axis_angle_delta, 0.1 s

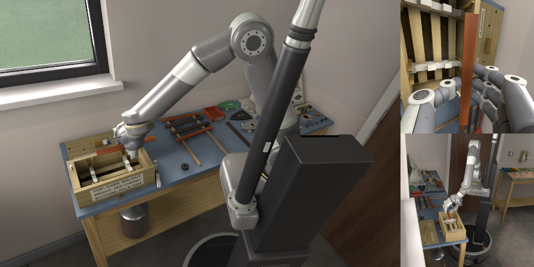R 275 532 160, 52 22 -83, 76 34 56, 18, tips 0 -23 176, 30 19 178, 0 19 178, -30 17 179. Base. Camera -500 416 866, 75 -17 -63, -13 -99 11

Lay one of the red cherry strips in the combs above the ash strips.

position: -1.7 4.8 0.0; rotation: 0.37 -0.92 0.13 3.8; gripper: 0.3; thumb: 0.0 0.8 -0.3; index: 0.0 -0.5 -0.1; middle: 0.0 -0.3 -0.1; ring: 0.0 -0.6 -0.2
base: 0.0 0.0 0.0
